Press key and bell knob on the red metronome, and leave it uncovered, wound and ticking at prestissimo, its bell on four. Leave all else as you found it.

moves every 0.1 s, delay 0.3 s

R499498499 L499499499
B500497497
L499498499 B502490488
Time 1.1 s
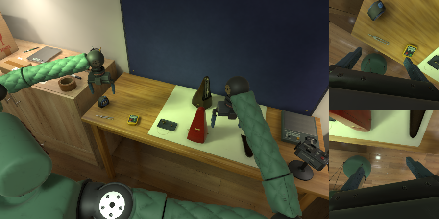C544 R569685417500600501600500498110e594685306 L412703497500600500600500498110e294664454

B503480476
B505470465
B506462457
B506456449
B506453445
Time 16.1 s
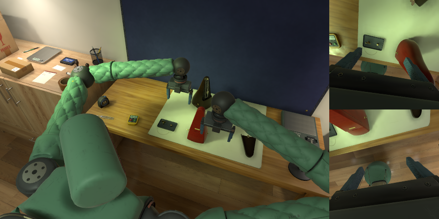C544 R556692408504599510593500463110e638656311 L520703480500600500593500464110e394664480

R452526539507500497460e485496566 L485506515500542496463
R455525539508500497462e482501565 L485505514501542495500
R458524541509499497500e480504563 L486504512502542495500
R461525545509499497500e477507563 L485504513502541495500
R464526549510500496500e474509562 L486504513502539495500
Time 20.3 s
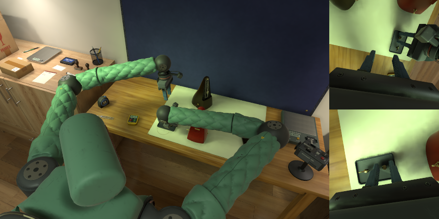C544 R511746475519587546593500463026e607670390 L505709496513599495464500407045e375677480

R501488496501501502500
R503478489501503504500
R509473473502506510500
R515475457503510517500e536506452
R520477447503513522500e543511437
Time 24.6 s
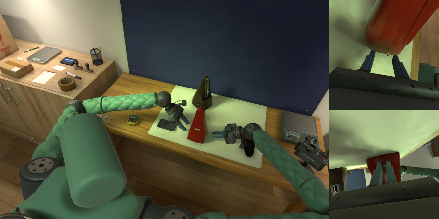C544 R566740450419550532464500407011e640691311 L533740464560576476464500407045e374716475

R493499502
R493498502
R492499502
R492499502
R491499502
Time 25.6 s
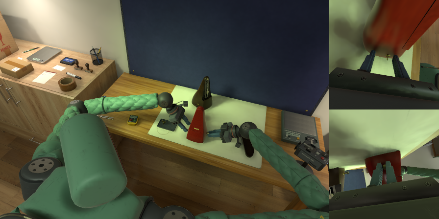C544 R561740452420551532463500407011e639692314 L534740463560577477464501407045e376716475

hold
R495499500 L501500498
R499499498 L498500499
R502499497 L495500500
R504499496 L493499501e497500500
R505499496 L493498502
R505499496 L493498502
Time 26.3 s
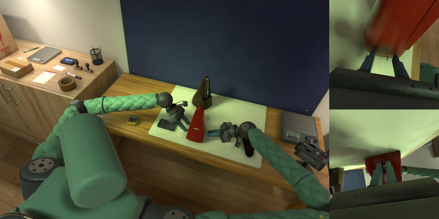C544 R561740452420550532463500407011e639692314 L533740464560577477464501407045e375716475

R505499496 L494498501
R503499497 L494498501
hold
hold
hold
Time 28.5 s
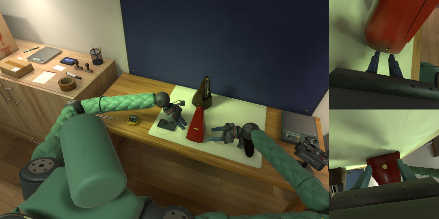C544 R564740451420550532463500407077e639693312 L530740465560576477464501407024e371716475

R508488497501498498500 L493488502500500501500
R516479496502495495500 L486480505501500503500
R516469501504488489500 L478479508504500509500
R512461508507481482500 L471482512507500516500
R506457515508475478500e496478546 L468488514508500521500
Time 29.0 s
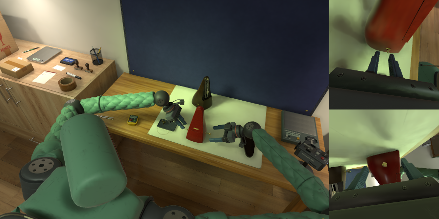C544 R567738450420551531465501406085e640692311 L528738466560577477464500407024e371715475

R504456517508471477500 L467492515509500524500e512458509
R500457518507468479500 L468493514510500525500
R496459517506467481500 L471491513510500524500
R488463516504466482500 L474494510508501521500
R480464516503465483500 L479494509506501517500
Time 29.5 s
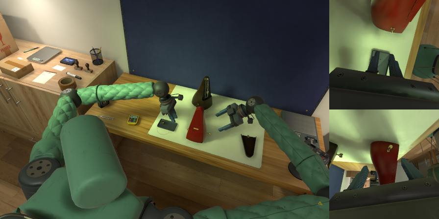C544 R572718456432573509507518402085e638682325 L513732472532594488464501407024e370698478

R475467515501464485500 L484496506504500512500
R473468514499464487500e470476564 L490497503503500508500
R472473511498466490500e469478559 L494498501502500504500
R471481505497471492500e472474545
R470491498497477494500e475468534
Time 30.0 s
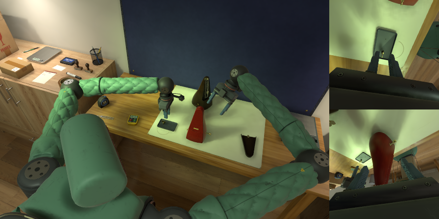C544 R565701464460589479567513427085e630670354 L503729477502600499463500407024e375684480

R473496494497484496500e480468522
R478500493498489498500e485477516
R485501494498493499500e489487512
R493501497
R497500498500499500500
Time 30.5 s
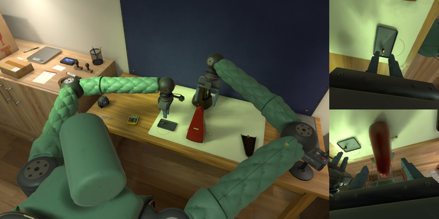C544 R551695465483591462592501461085e618654372 L502729477500600500463500407024e376683480

R499499499
hold
hold
hold
hold
R498499500
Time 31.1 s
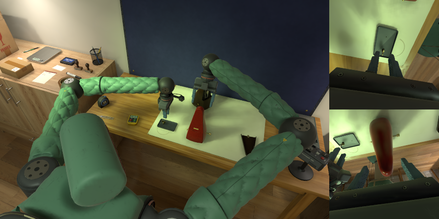C544 R548695464485591461594501465085e616649374 L502729477500600500463500407024e376683480

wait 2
R499499498 L498499499
R498506495 L496505500
R497514492500500499500 L494512501
R496524489 L492521502
R494528487e503515501 L491525502
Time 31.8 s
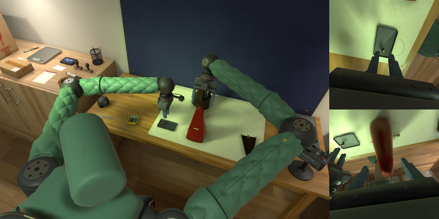C544 R548696464485591461594501465085e616649374 L502729477500600500463500407024e376683480

R494527487e503514500 L492525502
R495522489e502512501 L495519501
R497514492 L497512500
R498508495 L499507499
R498503497 L499503499
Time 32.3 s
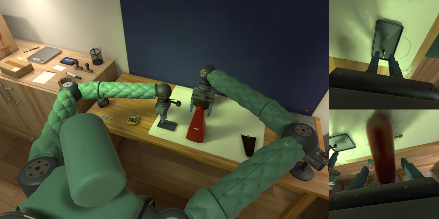C544 R546709459486591461594500465085e618654371 L498741479500600500463500407024e372688479

hold
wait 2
R499498499500500500460 L500499499500500500476
R499498499500500500460
R499499500500500500460
R499499500500500500460 L499498500
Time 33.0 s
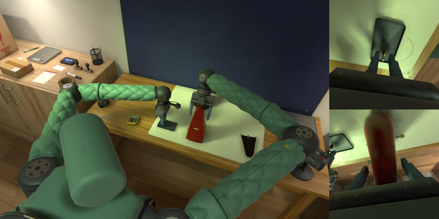C544 R545713457486591461594500465085e619656370 L498744479500600500463500407024e372691479

R499499499500500500490
R499499499500500500490
R501498499500500501490 L499493499
R504497497501500504500 L499482499500499500500
R509495496503500507500 L502474498499492498500e503491501
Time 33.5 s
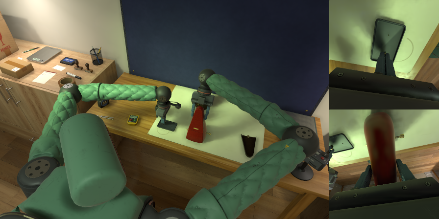C544 R545712457485591461594500465062e619656370 L498744479500600500463500407001e372691479

R513493494504500510500 L507471495498480495500
R515493493505500512500 L511474492496469493500
R516493493505500513500 L515479491493461491500
R517494493505500513500 L516482490490456490500e501510499
R517494493504500512500 L516484490489455491500e500509500
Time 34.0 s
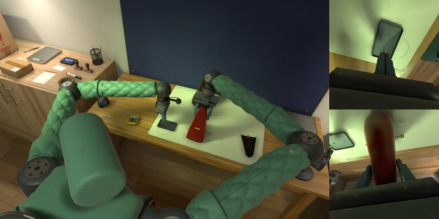C544 R549712456476590464593510465062e623659365 L500736478503600499476500403001e372687479

R516495493504500512500e509515480 L516483490487455492500e501510499
R516499493505500513500e509517483 L516483489485456492500e502511500
R517497494505500513500e508515483 L517481490483456492500
R516500493505500513500e507519484 L516483490481456493500
R516501493504500513500e506518485 L516483490479458494500
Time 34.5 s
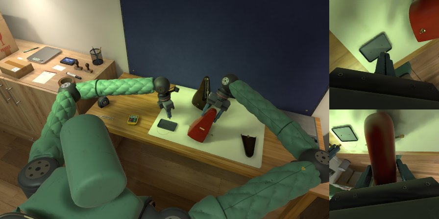C544 R558711452456585471588534467062e630667351 L508727473522597492547482414001e371690479

R515502494505500513500e505515486 L516482490477459495500
R514505494504500511500 L516483490476459496500
R510508495503500509500 L516482489474460496500
R506509497502500505500 L515483489472462497500
R501510498 L516484490470462497500e504512499
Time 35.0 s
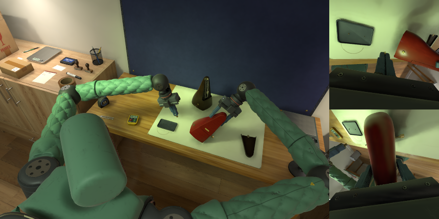C544 R567712449437575478577557471062e635674339 L517718468542589484587455480001e370693479

R498510499 L517492492469463498500
R497510500 L518503493468465499500
L517512493468468499500
L515513494472473499500
L511511495478480499500
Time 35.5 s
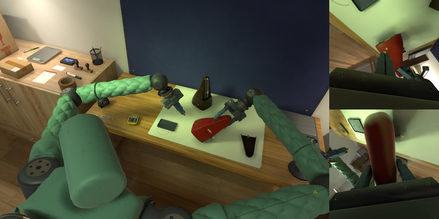C544 R571713448429568482571566474062e636678334 L526711463560577478571463560001e371698478

L508507496485487500500
L504503498491493500500
L501500499496497500500e502502500
hold
hold
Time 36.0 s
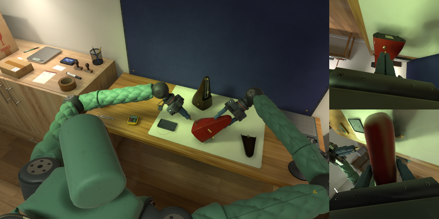C544 R571713448429568481570566474062e636678335 L534717461571566473537498593001e372709476

hold
L504503499499498501500
L508507498498496503500
L509508496
L507505496
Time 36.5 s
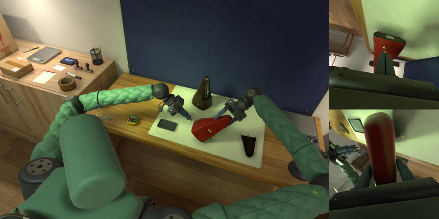C544 R571713448429568481570566474062e636678335 L534717460571565473534502594001e372709476

L505504497500499500500
L503503498
L503503499
L503503499
L504503498
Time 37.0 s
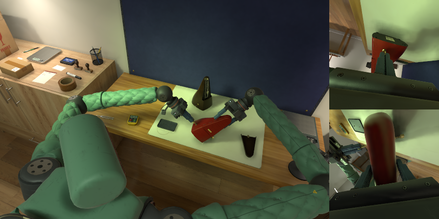C544 R571713448429568481570566474062e636678335 L539721459571566475530504595001e376709477

L504503498
L503503498
hold
hold
L507507497
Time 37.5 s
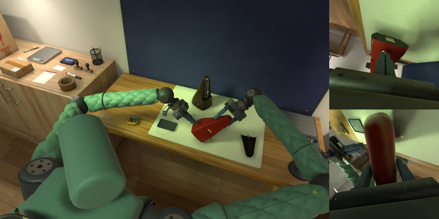C544 R571713448429568481570566474062e636678335 L540723459571566475530504595001e378710477

L512512495502503499500
L512513494516516494500
L511512495531529489500e511505500
L509511496540537486500
L509511496542539486500
L509511496542539485500
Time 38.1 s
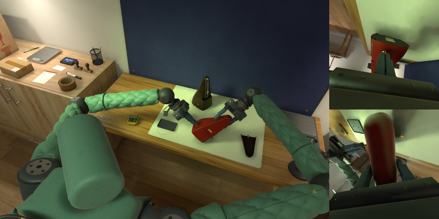C544 R571713448431570481572565475062e636678335 L541724458571565474538496592001e379712476

L509511496542539485500e510507499
L509511495542538485500e510504500
L509511495543539485500
L510511495543539485500
L510511495542538486500
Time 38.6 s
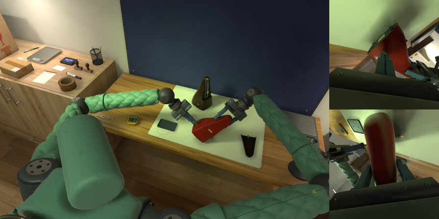C544 R571713448430569481571565474062e636678335 L541724458571565473570433525001e379712477

L510511495542539485500e512506499
L509511495541539485500e510506499
L509511495542539485500e511506499
L509511494541538485500e510507499
L509511494541539485500e510507499
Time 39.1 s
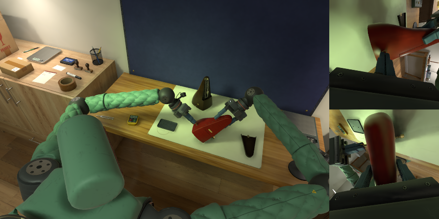C544 R571713448430569481572565474062e636678335 L541724458571566474534436431001e380712477

L509511494541539486500e510505500
L509511494542539486500
L509511494542539486500
L509511495542541485500
L509511495541540486500e511507499
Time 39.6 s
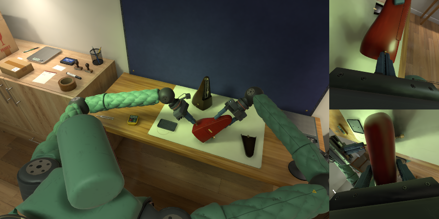C544 R571713448431569481572565474062e636678335 L541724458571566474464502407001e380712477

L508511494542540486500e510503500
R493511499499500499500 L508511494543540485500e508503500
L508511495542539485500
L508511495541539486500
L508511495542539486500
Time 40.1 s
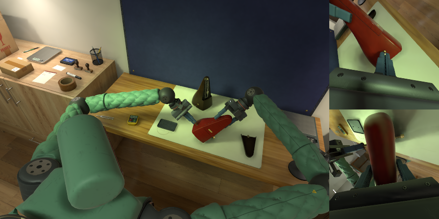C544 R571713448430569481572565474062e636678335 L541724458570566474429566475001e380712477

L508511495542539486500e509503500
L508511495542539486500
L508511495540537487500
L508511495525524492500
hold
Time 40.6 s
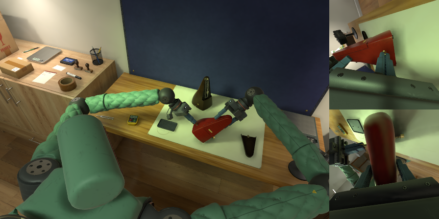C544 R572713448430569481572565474062e636678335 L542724458571566475465565568001e380712477

hold
L508511495501500501500
hold
hold
L501505498500500501535
